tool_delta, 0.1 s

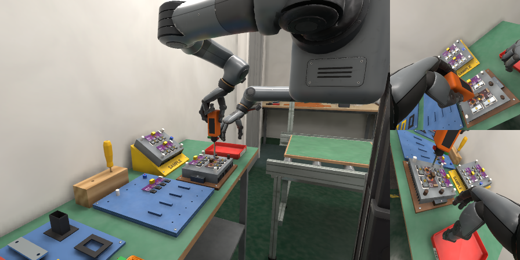R 174 306 1080, -1 100 -1, -98 -1 -22, 70, tips 17 3 124, 27 90 125, 6 90 125, -16 90 121. L 74 179 915, 2 100 0, 89 -2 -45, 35, tips 15 -21 123, 26 -72 125, 6 -73 124, -14 -43 57. Base. Camera 414, -1 24 97, 100 2 0

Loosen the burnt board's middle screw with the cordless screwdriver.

R500500500500500500501t500500500i500500500m500500500r500500500 L500500499500500500485t508449475i498529490m500527489r500500500
